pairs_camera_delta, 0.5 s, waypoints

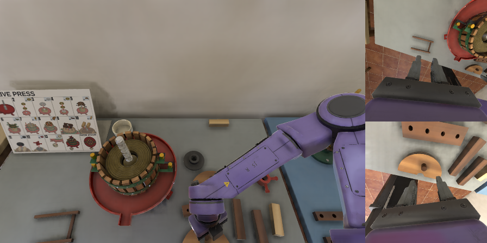R 81 341 536, 13 77 62, 87 -39 30, 51. L -460 128 399, 0 61 79, 98 -14 11, 28. Base. Head 0 52. Camera 755, 0 -62 -79

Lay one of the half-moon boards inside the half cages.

R: position x=-1 y=+54 z=+64 rotation rx=+0.0 ry=-0.7 rz=-0.4 | L: position x=+0 y=+0 z=+0 rotation rx=+0.0 ry=-0.1 rz=+0.0 | base forward=+0 left=+0 turn_left=+0.0 | head pan=+0.1 tilt=-0.1
